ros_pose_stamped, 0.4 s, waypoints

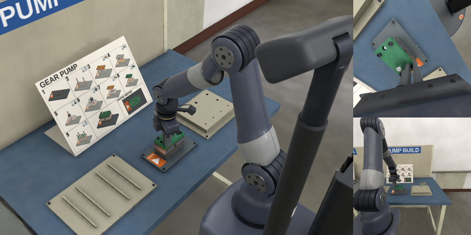R 438 12 97, 0 0 -100, -92 38 0, 9. Base. Camera -222 700 1081, 49 -55 -67, -74 -68 2
pose: {position: {x: 0.4377, y: 0.0121, z: 0.0966}, orientation: {x: 0.555, y: -0.832, z: -0.001, w: 0.002}}
gripper: {position: 0.0086}
base: {forward: 0.0000, left: 0.0000, turn_left: 0.000}

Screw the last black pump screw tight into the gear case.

pose: {position: {x: 0.4390, y: 0.0127, z: 0.0963}, orientation: {x: 0.135, y: -0.991, z: 0.002, w: 0.001}}
gripper: {position: 0.0002}
